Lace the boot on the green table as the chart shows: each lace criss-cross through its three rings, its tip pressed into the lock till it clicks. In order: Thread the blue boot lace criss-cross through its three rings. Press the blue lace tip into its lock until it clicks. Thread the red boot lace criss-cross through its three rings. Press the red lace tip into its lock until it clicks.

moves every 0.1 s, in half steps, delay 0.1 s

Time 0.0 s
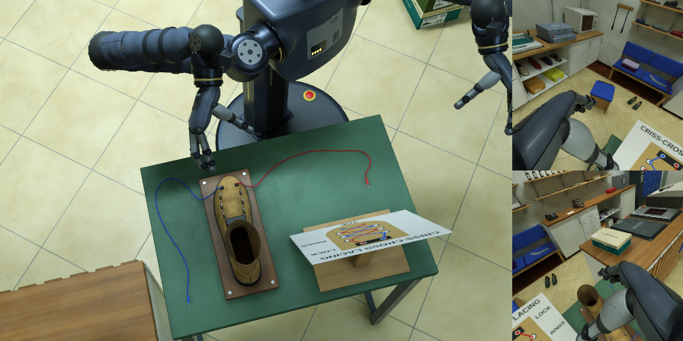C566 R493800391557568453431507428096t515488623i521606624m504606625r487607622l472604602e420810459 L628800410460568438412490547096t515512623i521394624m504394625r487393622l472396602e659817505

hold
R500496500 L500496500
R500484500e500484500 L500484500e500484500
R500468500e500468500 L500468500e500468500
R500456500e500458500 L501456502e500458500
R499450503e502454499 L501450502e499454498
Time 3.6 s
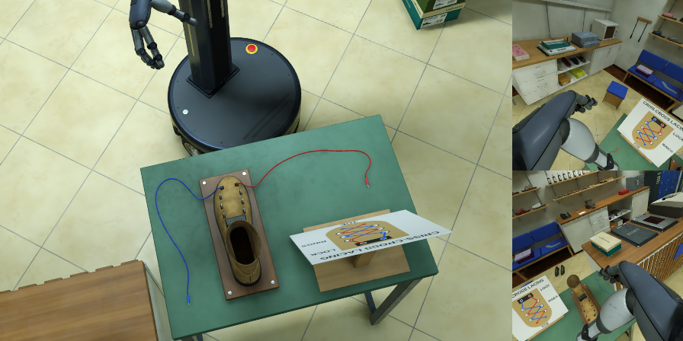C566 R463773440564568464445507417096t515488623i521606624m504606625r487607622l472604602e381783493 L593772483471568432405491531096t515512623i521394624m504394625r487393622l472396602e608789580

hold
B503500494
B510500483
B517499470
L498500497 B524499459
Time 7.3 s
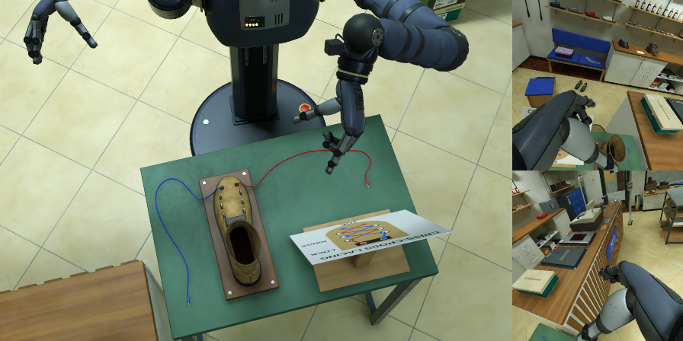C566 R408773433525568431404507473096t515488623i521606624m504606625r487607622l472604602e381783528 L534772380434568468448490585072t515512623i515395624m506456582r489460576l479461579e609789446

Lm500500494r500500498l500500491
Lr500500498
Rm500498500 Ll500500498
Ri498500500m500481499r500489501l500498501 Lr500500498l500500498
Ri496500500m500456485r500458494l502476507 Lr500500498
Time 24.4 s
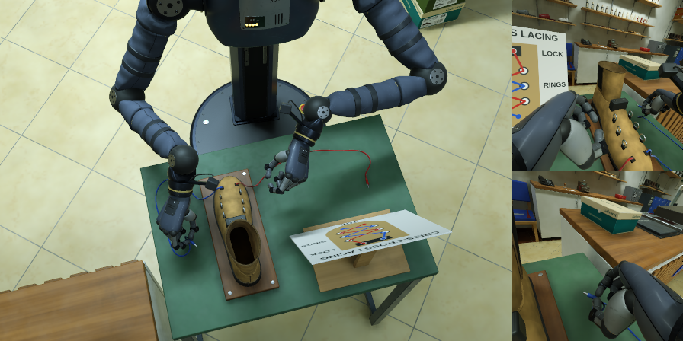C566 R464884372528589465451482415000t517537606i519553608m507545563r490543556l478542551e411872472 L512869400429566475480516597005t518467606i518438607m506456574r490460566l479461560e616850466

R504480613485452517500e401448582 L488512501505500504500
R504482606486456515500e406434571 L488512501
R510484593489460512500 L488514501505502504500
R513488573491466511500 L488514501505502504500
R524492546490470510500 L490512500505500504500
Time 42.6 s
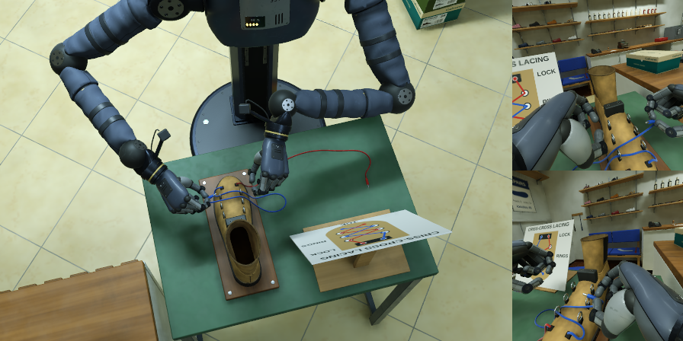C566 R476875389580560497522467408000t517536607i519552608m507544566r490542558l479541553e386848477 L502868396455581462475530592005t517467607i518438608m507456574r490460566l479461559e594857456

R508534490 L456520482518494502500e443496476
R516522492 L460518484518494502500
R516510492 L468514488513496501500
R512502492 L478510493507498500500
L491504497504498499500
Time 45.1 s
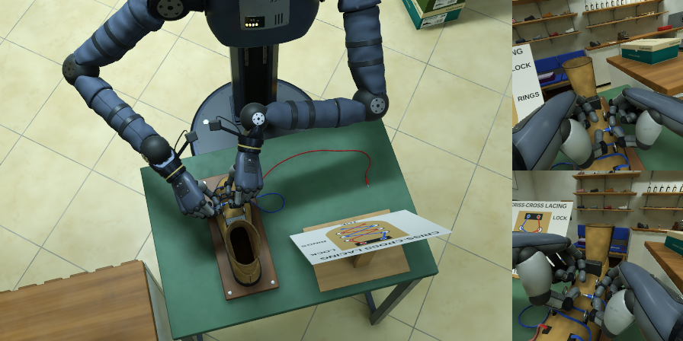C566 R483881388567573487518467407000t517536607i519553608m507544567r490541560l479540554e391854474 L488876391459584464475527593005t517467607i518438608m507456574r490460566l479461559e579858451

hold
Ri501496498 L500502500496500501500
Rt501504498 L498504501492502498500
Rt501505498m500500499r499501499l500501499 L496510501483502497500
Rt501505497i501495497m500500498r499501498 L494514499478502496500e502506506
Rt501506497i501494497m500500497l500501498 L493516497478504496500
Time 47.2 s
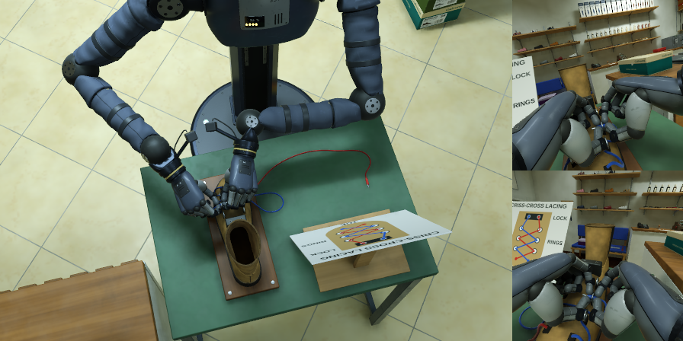C566 R483881388567573487518467407000t517536607i519552608m507545563r490543556l478542551e391854474 L485881389461576447479548585000t518462607i519445609m507456574r490460566l479461559e578861454

Lt500497498i501507497m500500497l500500497
Lt500496498m500500497r500500497
Li501507496m500500497r500500497
Lt500494497i501508496m500500497r500500497l500500498
Li502508495m500500497r500500497l500499498
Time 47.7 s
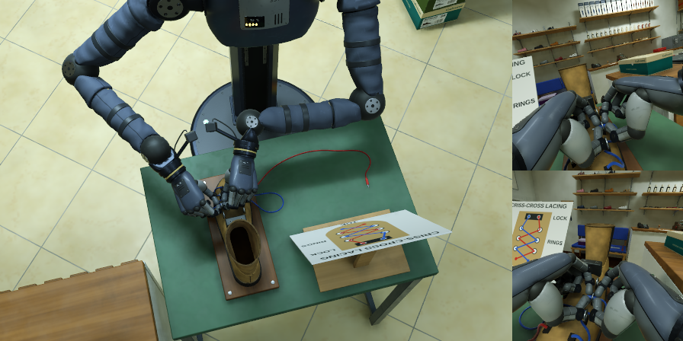C566 R483881388567573487518467407000t517536607i519552608m507545563r490543556l478542551e391854474 L486881389461576447479548585000t518463606i519447609m507456570r490460562l479460556e578861454

Lt500493496i502509495m500500497r500500497l501499498
Rr500500499 Lt500492496m500500497l501499498
Rt501504498i500498498m500499502r500499501l501499501
Rt501500499i499504499m500498507r500498504l501499503 Li500509494m500500497r500499498l500500498
Rt501497500i499509500m500499506r500499506l501498507
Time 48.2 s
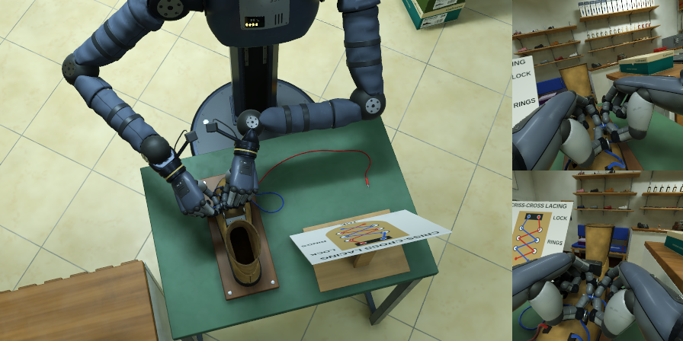C566 R483881388567573487518467407000t517536607i519552608m507545564r490542557l478541552e391854474 L486881389461576447479548585000t519463607i521447609m507456566r491460558l479459553e578861454

Rt501496501m500499508r500499505
Rt501496501l500499504 Lm500499498r499499499l500499499
R502500499t502496500r500500502l500499502
Rm500500502r500500502
R501500502r500500502l500500501 Lr500498499
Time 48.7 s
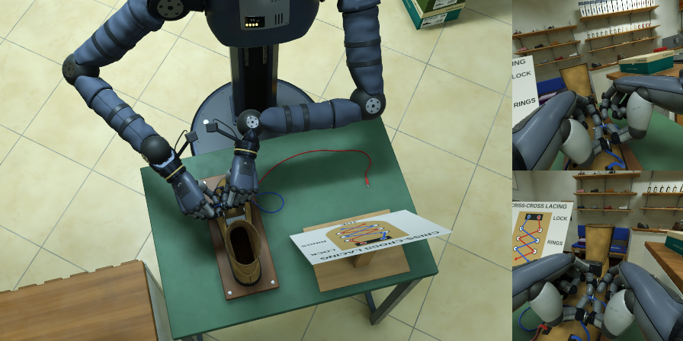C566 R483881387567573487518467407005t517532606i518561608m507543573r490541563l478539559e391854474 L486881389461576447478548585000t518463607i521447609m507455563r490458556l478458551e578861454

R497496502r500500502 L501500502
R494492502 L504500502
R487486502t500501501 L508498504
R482478505 L513498505
R482468505503498501500 L516496509
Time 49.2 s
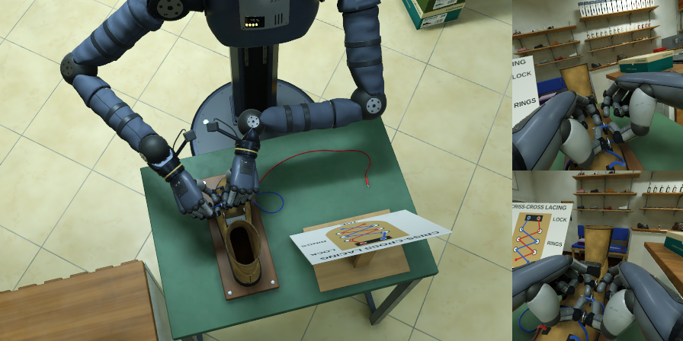C566 R481879388567573487518467407006t518531607i518561608m507543574r490541566l478539559e388851475 L487881389461576447479548585000t518463607i521447609m507455563r490457556l478458551e580861454

R483462504 L516494509500502500500
R482454505506498501500 L516492506502504496500e521488495
R481448508507498500500 L518488505503504491500e519480489
R479442512507498500500 L521484505505504487500
R478442517508498502500 L521482505505504487500
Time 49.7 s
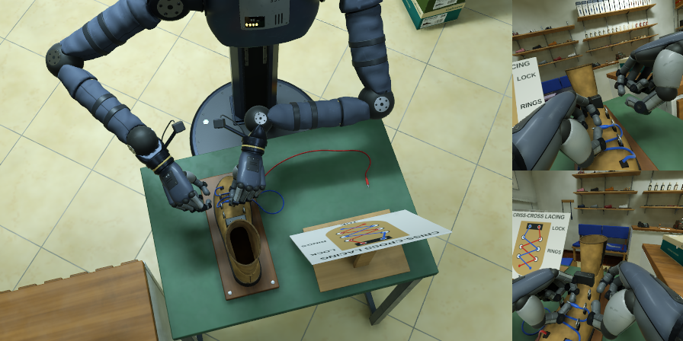C566 R476867390567574491519471406005t518532607i518561608m507543574r490541566l478539559e381838474 L492879391464578450483547586000t517463607i521447609m507455563r490457556l478458551e585858453

R482452517 L514484503505504489500
R487468513504500499500 L510490500504504492500
R493484507 L507494500
hold
hold
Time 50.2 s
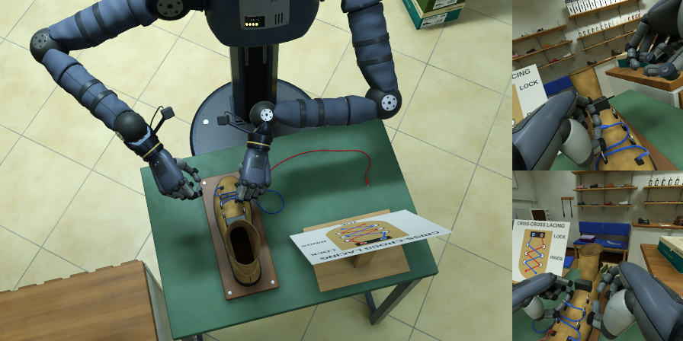C566 R473858393567574494520475405005t518532607i518561608m507543574r490541566l478539559e378829475 L495876392468583453489546588000t517463607i521447609m507455563r490457556l478458551e587855452

hold
Rt500500501i500501502
Rt500494508i498510511
Rt500480516i496526517
Rt499465516i497536513
Rt499466508i499530504
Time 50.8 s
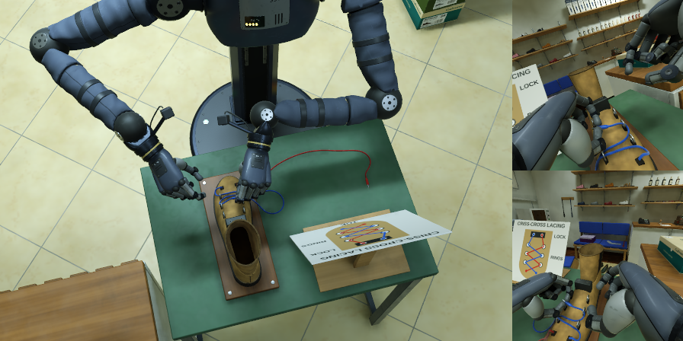C566 R473858393567574495520475405038t518513623i514588625m507543574r490541566l478539559e378829475 L495876392468583453489546588000t517463607i521447609m507455563r490457556l478458551e587855452

Rt498475500i501517499
Rt498488498i501507498
hold
hold
Rt500501500i500499500
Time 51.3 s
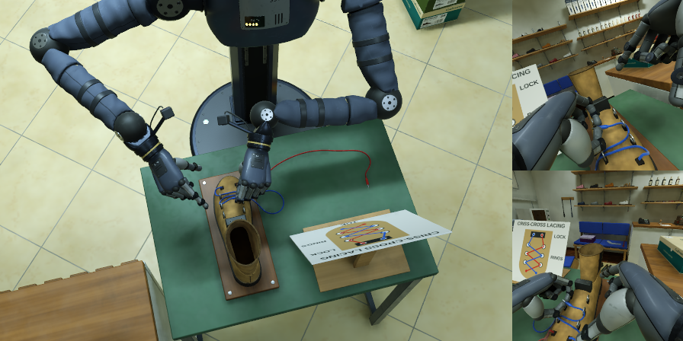C566 R473858393567574494520475405071t515488623i515605623m507543574r490541566l478539559e378829475 L495876392468583453489546588000t517463607i521447609m507455563r490457556l478458551e587855452

R503498501501498502500t500509502i500485502 L503496501501500497500
R504496499t500514501i500482502 L506492501501502494500
R509494499503500501500t500515501i500484501 L513484501504504492500
R514492500t500511500i500488500 L517478500505504489500
R517490500503500501500t500511500i500488500 L517474500505504489500
R514490500503498501500t500512500i500488500 L517476500503504491500
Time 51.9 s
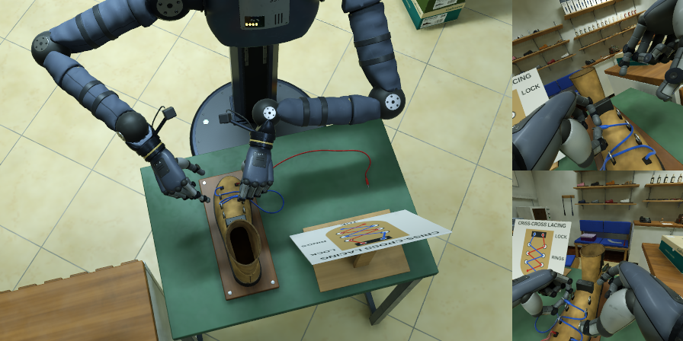C566 R475857393566575496521477405043t515505625i515583625m507543574r490541566l478539559e379832472 L498872392473586456494544590000t517463607i521447609m507455563r490457556l478458551e590851449

R514490500503498501500t500511500i500488500 L514478500501504497500e517480493
R517490500504500499500t500510500i500488500 L511484502495504503500
R517490500504500499500t499509500i500488500 L508490502491504511500
R517490500503498501500t500510500i500494500 L507494500487502516500
R516490499503498501500t500511500i500495500 L506494501485502517500
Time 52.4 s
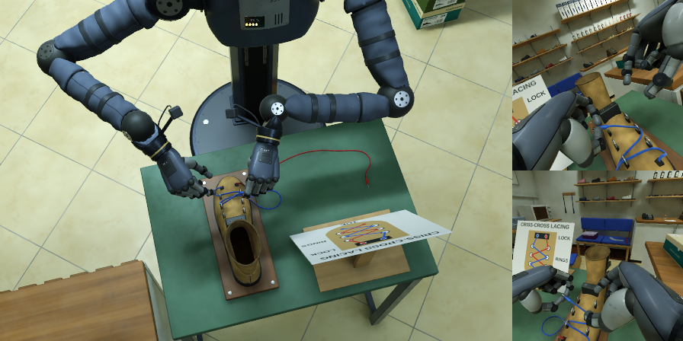C566 R479854393566575499522480404017t515521625i515564626m507543574r490541566l478539559e382836469 L501868392469583454496547588000t517463607i521447609m507455563r490457556l478458551e595850451

R514490500503500501500t500501499i500497499 L506494501485502517500
R514490500503500501500t500505498i501492498m500500499r500500499l501500499 L506494501485504517500
R517490500503498501500t500502500i500499500m499500500r500499501l501500500 L506496501485504517500e519514524
R517490500506498501500t500507499i500496499m499500499r500499500 L504496499486502519500t501494497i499508496
R516492499t501510498i501492498m500500497r500500497l500500498 L504496499487502516500t501496498i499506497
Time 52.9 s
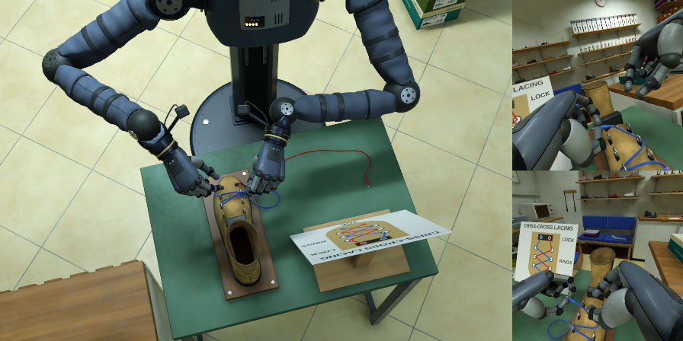C566 R483851393566575503523483404006t515529624i516558625m506543574r490540566l479539559e385838464 L502866392455570445490557581000t517463607i521447609m507455563r490457556l478458551e600855458

R514496500503500501500t500501501i500503501m500500501r500500501l500500501 L503498501491502511500m500500501r500500501
R514498500t500500501i500502500m500500501r500500501l500500501 L503498501494500509500l500500501
R513504498t499497502i499507502 L502498499496500505500m500501502r500501501
R513508498502500499500
R513512498 L500500500
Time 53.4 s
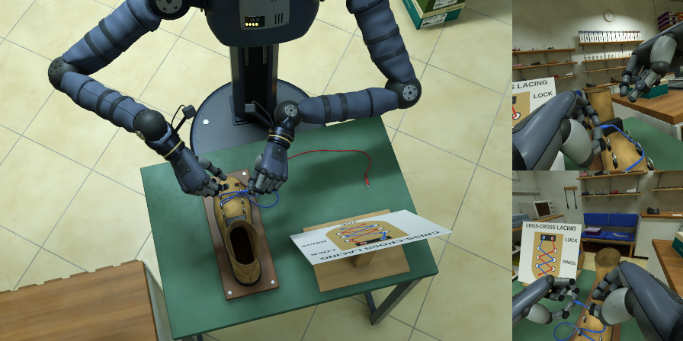C566 R487851393565576504523486404003t515533625i516559625m506543574r490540566l479539560e388841461 L502865392449562441485562577000t517463607i519447609m507455564r490457557l478458552e601857461

R513514498
R513516498
R513514498
R515514497
R513514498
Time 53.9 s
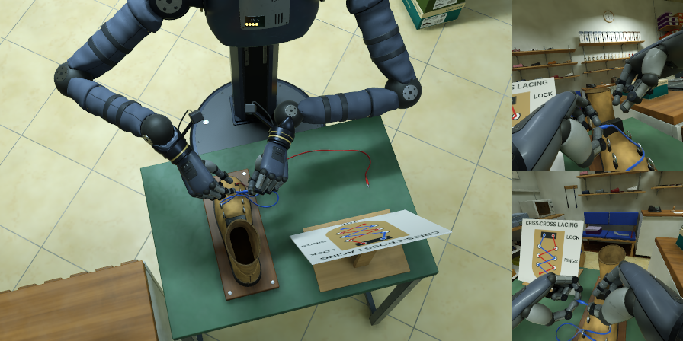C566 R491855392566575505523486404004t515532625i516560626m506543574r490540566l479539560e391844460 L502865392449562441485562577000t517463607i519447609m507456565r490458557l478458552e601857461

R513514498
R512512499
R509510499
R506506498
hold
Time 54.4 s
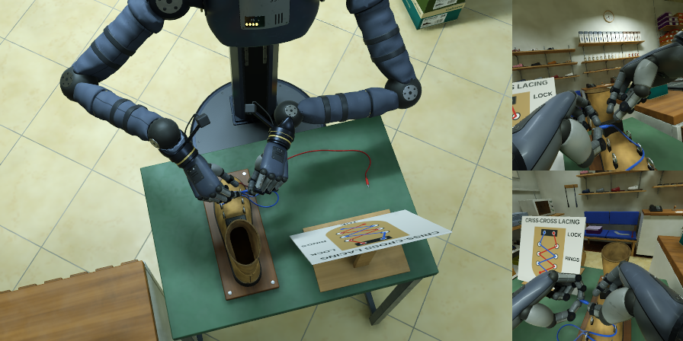C566 R494858392566575505523486404004t515532625i516560626m506543574r490540566l479539560e394848459 L502865392449562441485562577000t517463607i519447609m507456565r490458557l478458552e601857461

Lt500496498i501506496
hold
hold
hold
R502504503499504503500
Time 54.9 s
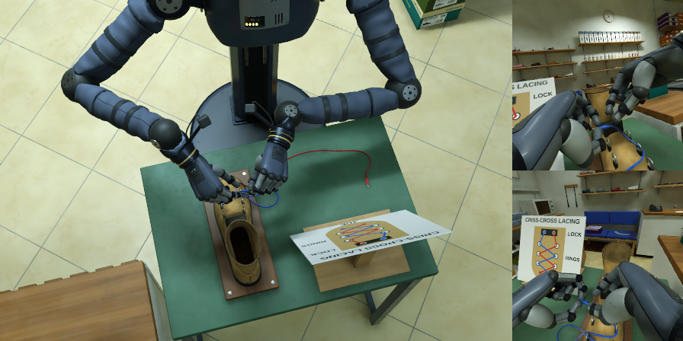C566 R494858392566575505523486404004t515532625i516560626m506543574r490540566l479539560e394848459 L502865392449562441485562577000t517463607i520447609m507456565r490458557l478458552e601857461

R505506504499510506500
R510510508498518508500
R513514508500522510500
R514514507500520507500
R512512504499514506500
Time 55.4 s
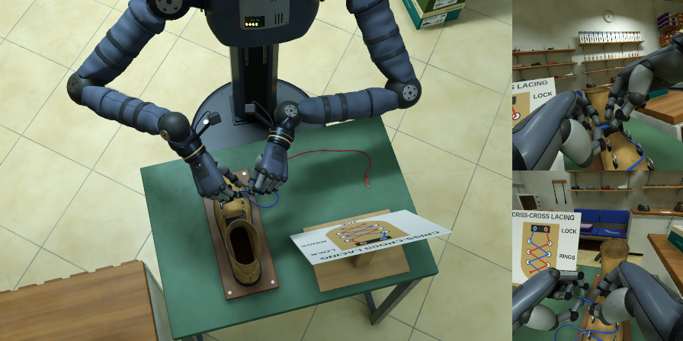C566 R496861393561579496510487401004t515532625i516560626m506543574r490540566l479539560e399854458 L502865392449562441485562577000t517463607i520447609m507456565r490458557l478458552e601857461

R508510502
R504506502
R501504502
hold
hold
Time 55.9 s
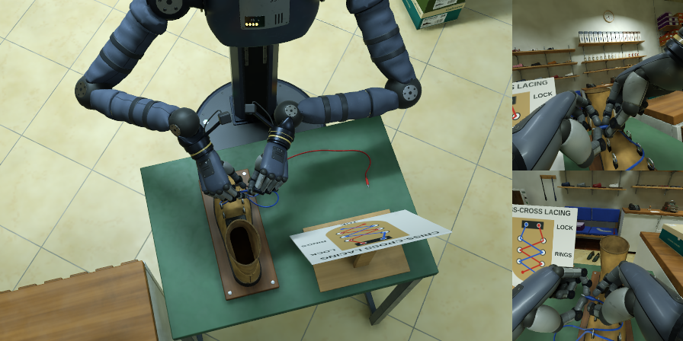C566 R498863393559580493506486401004t515532625i516560626m506543574r490540566l479539560e401856458 L502865392449562441485562577000t517463607i520447609m507456565r490458557l478458552e601857461

Rt500506500i500495500
Rt500507500i500494500
Rt500507500i501494500
Rt500507499i501495499
Rt500506498i501493498
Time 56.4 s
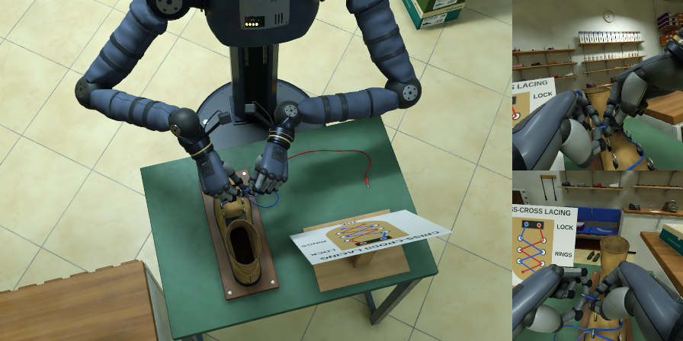C566 R498863393559580493507486401000t515538625i516556626m506543574r490540566l479539560e401856458 L502865392449562441485562577000t517464607i520448609m507456565r490458557l478458552e601857461

Rt501511496i502488496m500500497r500500497l500500498
Rt501512496i502487496l501500497
Rm500500497r500500497
Rm500500497r500500497l501501497
Ri502487496m500500497r500500497
Rm500500497r500500497l500500498
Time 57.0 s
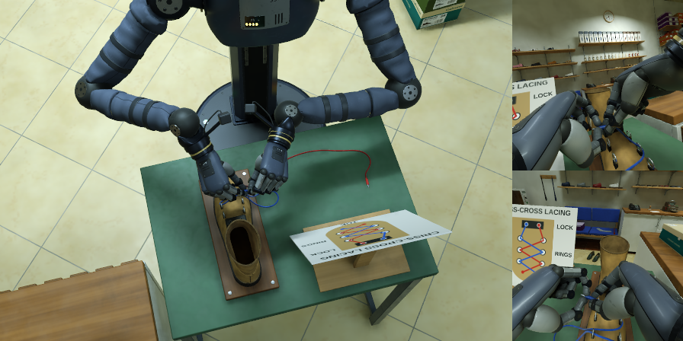C566 R498863393559580493506486401000t515539625i516555626m506543570r490540562l479540556e401856458 L502865392449562441485562577000t517464607i520448609m507456565r490458557l478458552e601857461

Rt501513496i502487495m500500497r500500497l500500498 Lt500497498i500504497
Ri502486495m500500497l500500498 Lt500499499i500501499
Rm500500497r500501497l500501498 Lt500501500i500499500
Lt500502500i500497500
Rm500501498l500501498 Lt500504500i500496500
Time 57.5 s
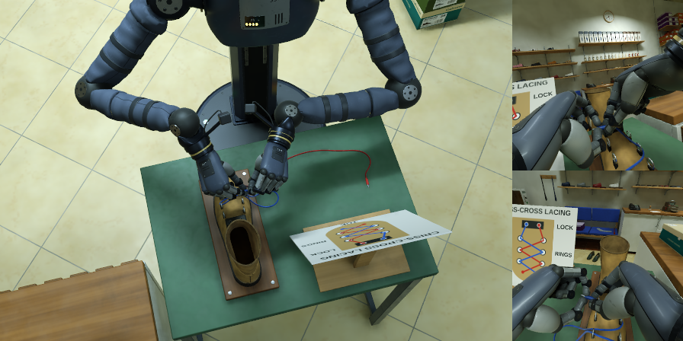C566 R498863393559580493507486401000t515539625i516555626m506543565r490540558l479541553e401856458 L502865392449562441485562577000t517464607i520447609m507456565r490458557l478458552e601857461

Lt500505501i500495500
Rr500501499l500501499 Lt500505501i499493500m500501504r500501504l500501501
Lt501501500m500500506l501503503
Lt501498499i499497499m499500506l500501503
Rm500501499r499502499 Li499499499m499500505r500502504l500501502
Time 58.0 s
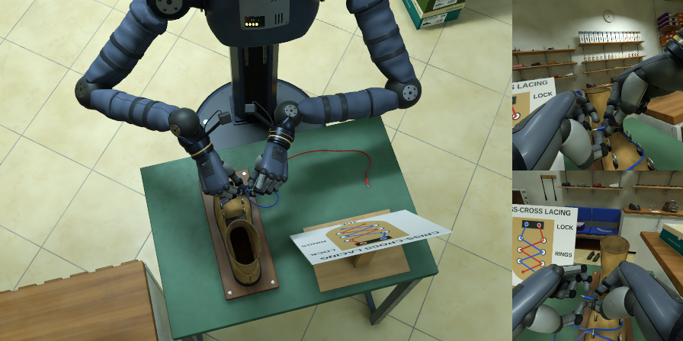C566 R498863393559580493507486401000t515539625i516555626m506544563r490542556l478542551e401856458 L502865392449562441485562577007t517469607i519439609m507456569r490459560l478460554e601857461

L501498502m500500504l500500502
L503496505r500501503
L507492507r500500502l501500502
R498500497495500503500 L511490509504502502500
R493502493490498510500 L514490510508502504500r500499502l500500502
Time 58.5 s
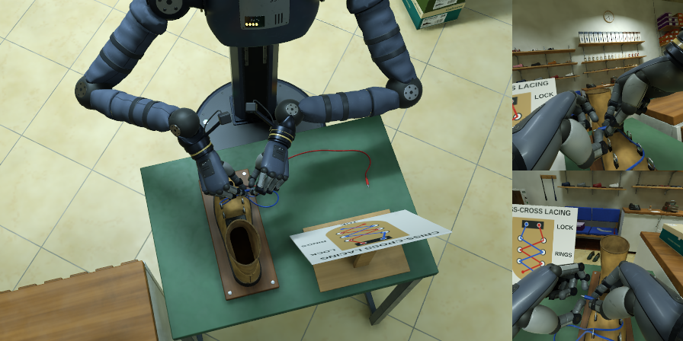C566 R498863393559580493507486401000t515539625i516555626m506545563r490543556l478542551e401856458 L503864393449562441485562577005t518467606i518438608m507456574r490460564l478461557e602857461

R489504491486496515500 L511498502514504510500l500500502
R484504487482494520500 L507510493520506515500e518484498
R481506486479494522500 L506518484525508519500
R480506485477494523500 L506522481528508520500
R483506485477492523500 L505522482531510520500
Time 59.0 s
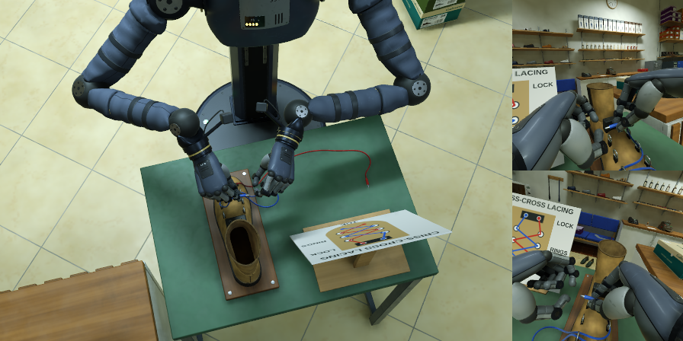C566 R493865389546587481514472405000t515539625i516555626m506545563r490543556l478542551e399853458 L505866392438564455483545588005t518467606i518438608m507456574r490459566l479461559e607853461

R484508487479492522500 L503522483531510520500
R487512487481494518500 L504522481528508520500
R492518491486496512500 L504522481528508520500
R498522494493498507500 L505522482528508520500e511474488
R502526496 L504520485524508518500e509472484
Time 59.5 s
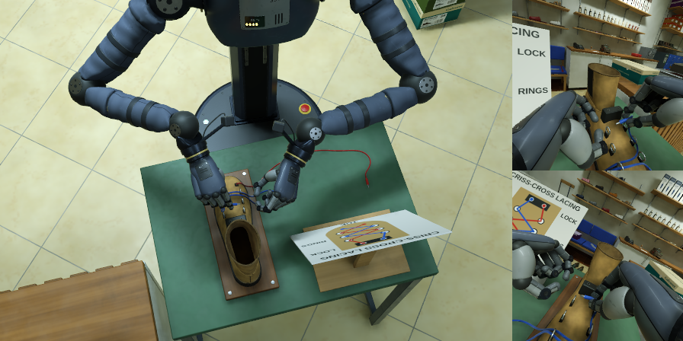C566 R489868385533589469525460412000t515539625i516555626m506545563r490543556l478542551e397853460 L505872388423560479485516598005t518467606i518438608m507456574r490459566l479461559e610848459

R505522497 L504514488519506514500
R503514498 L502510492513504508500
L501506497505502504500
hold
hold
